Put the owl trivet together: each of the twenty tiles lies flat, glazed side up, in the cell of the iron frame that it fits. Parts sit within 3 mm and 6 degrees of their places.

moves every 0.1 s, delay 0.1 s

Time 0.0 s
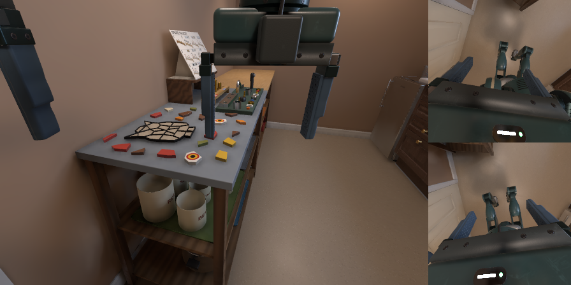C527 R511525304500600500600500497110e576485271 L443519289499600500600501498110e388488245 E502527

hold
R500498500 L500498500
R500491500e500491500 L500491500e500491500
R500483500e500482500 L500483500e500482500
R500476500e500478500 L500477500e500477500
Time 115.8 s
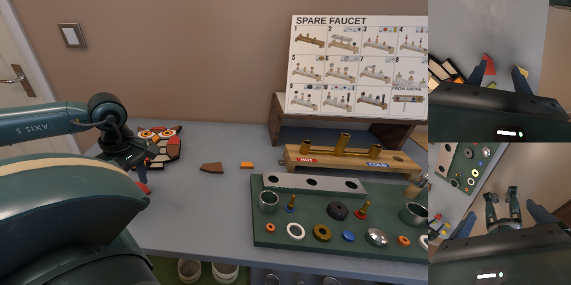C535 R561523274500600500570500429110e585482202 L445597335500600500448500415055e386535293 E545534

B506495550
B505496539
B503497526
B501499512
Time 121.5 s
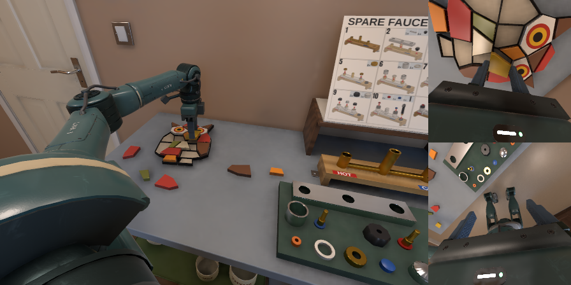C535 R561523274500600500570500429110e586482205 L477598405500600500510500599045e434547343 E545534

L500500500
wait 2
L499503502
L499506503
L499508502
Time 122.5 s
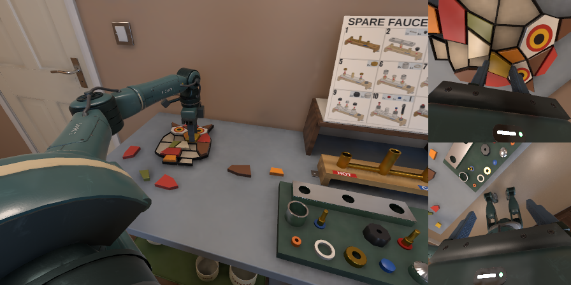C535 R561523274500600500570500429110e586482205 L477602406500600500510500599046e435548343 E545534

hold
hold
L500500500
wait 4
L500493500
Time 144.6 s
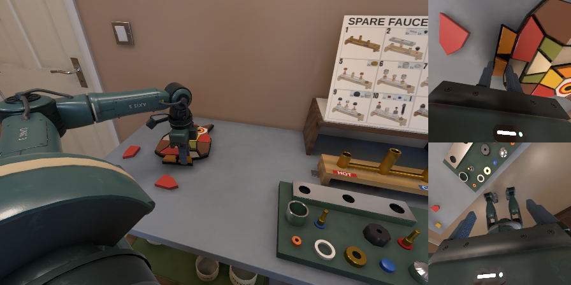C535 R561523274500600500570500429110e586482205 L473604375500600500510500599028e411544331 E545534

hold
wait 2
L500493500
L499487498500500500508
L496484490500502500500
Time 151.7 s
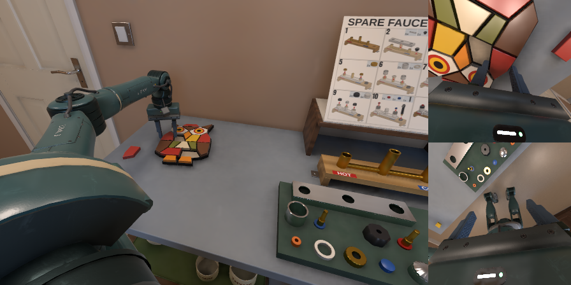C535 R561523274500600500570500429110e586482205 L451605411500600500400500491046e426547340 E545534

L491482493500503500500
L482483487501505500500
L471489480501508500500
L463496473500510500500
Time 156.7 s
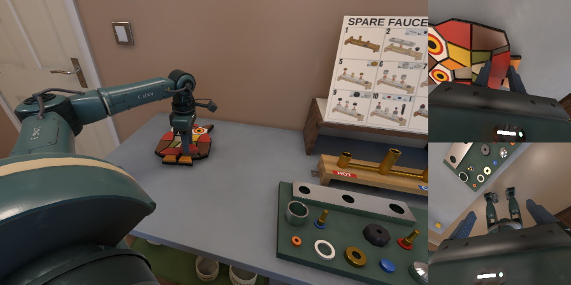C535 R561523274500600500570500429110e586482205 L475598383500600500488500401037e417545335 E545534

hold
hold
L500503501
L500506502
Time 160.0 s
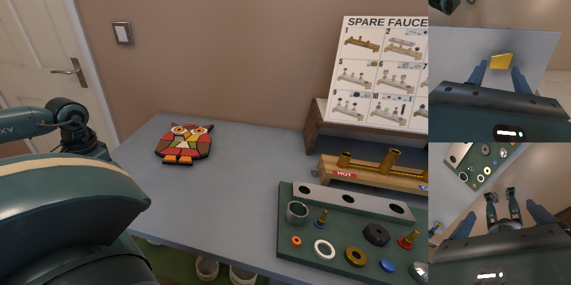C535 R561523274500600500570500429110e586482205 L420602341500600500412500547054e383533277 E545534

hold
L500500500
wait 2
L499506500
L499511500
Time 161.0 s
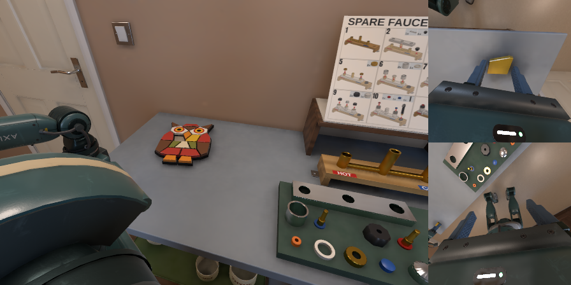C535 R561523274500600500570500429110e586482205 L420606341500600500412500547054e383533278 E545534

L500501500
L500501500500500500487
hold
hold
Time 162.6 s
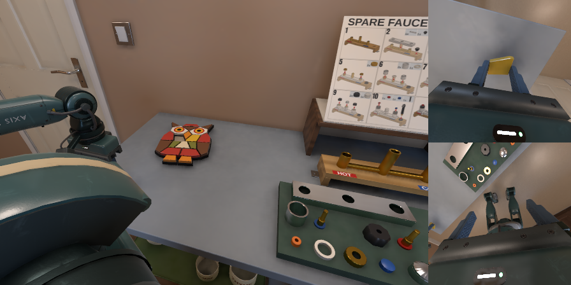C535 R561523274500600500570500429110e586482205 L425596350501600500403501525045e384534287 E545534

L533496550500457500500
L533499551500456500500
L533500551500456500500
L533501551500456500500
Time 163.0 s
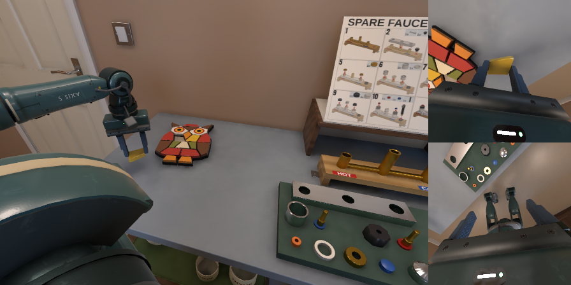C535 R561523274500600500570500429110e587482205 L439593371500600499407500463045e394537311 E545534

L532502551500456500500
L531505550500458500500
L529508546500460500500
L524510539501466501500
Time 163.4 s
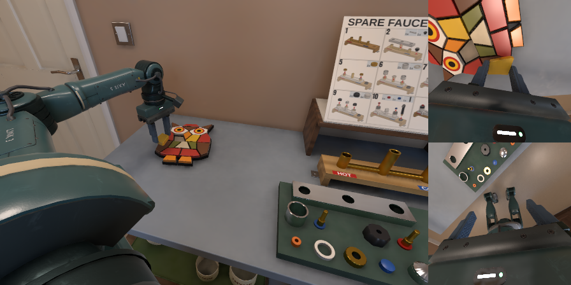C535 R561523274500600501570500429110e586482205 L452593390501600499442500419045e411543331 E545534

L518510531501474501500
L512508521501483500500
L506506512501490500500
L502503505501495500500
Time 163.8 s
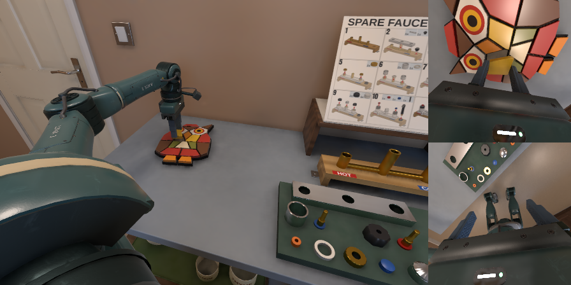C535 R561523274500600500570500429110e586482204 L462598406500600499486499401045e426547340 E545534

L500502502
hold
hold
hold
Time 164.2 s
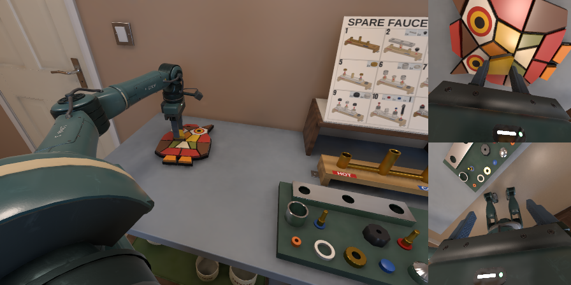C535 R561523274500600500570500429110e586482205 L463599407500600500490500400045e428547341 E545534

L499503500
L499507499500501500500
L500509500
L500507500
L500505500
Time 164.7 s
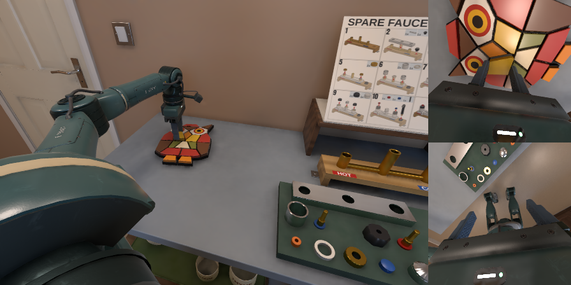C535 R561523274500600500570500429110e586482205 L462601407500600500489500401045e428548341 E545534

L500503500500500500510
L500502500500500500504
hold
hold
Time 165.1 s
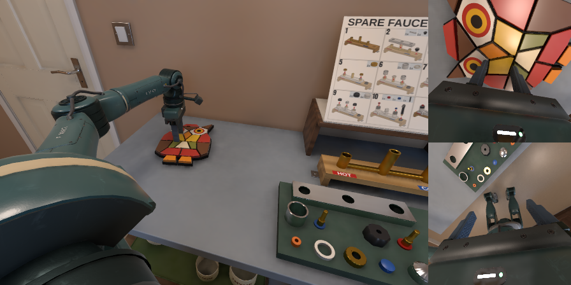C535 R561523274500600500570500429110e586482205 L463603407500600500489500401049e428548341 E545534

hold
hold
L500493500
L500485500500500500516
L500478499500498500500
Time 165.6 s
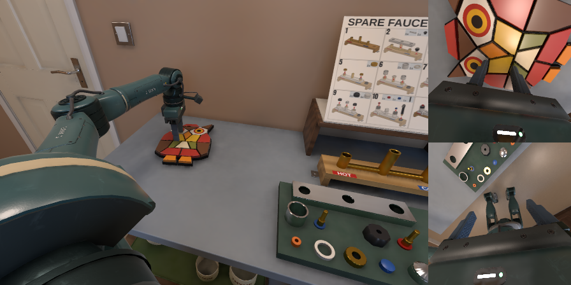C535 R561523274500600500570500429110e586482205 L463601407500600500489500401049e428548341 E545534

L500471497500495500527
L501458496500493500500
L501446495500491500524
Re500501500 L501441494499490500500e506482503
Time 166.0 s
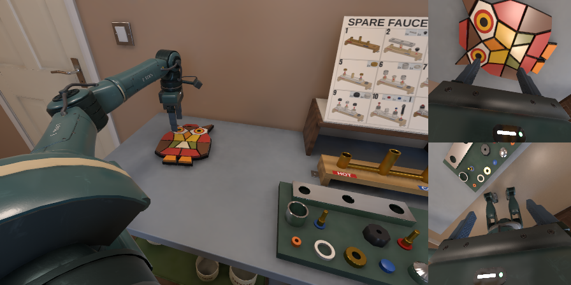C535 R561523274500600500570500429110e586482205 L463586406500600500497500400084e427545341 E545534

L500443494499490500522
L500451495500491500500
L501462496500493500500
L501475498500495500500e506484502
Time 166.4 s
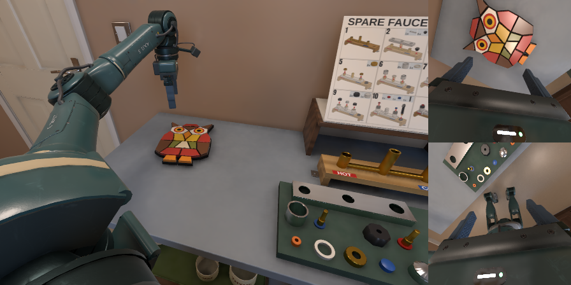C535 R561523274500600500570500429110e586482205 L463562404501600501512500401110e430538342 E545534

L501486499e502487500
L500494499500499500500e501492501
L500499500
hold
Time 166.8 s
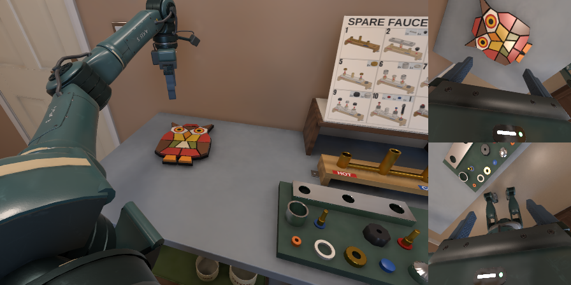C535 R561523274500600500570500429110e586482205 L463557403500600500516500401110e432533342 E545534

hold
hold
L500500500
hold
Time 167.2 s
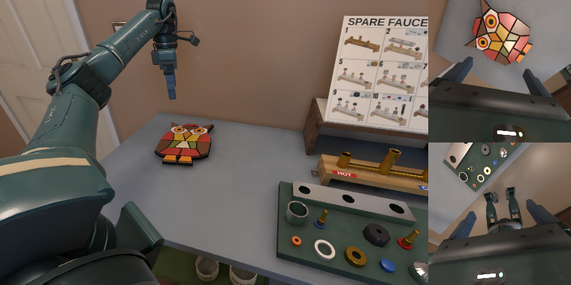C535 R561523274500600500570500429110e586482205 L463557403500600500515500401110e432533342 E545534

hold
hold
hold
hold
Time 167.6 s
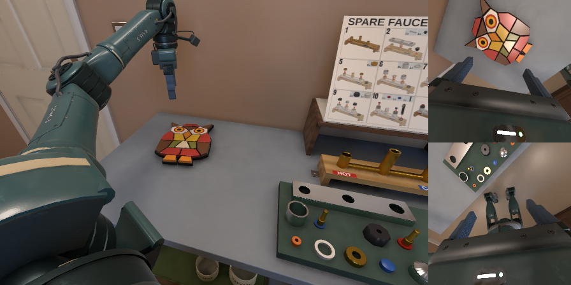C535 R561523274500600500570500429110e586482205 L463557403500600500515500401110e432533342 E545534

done
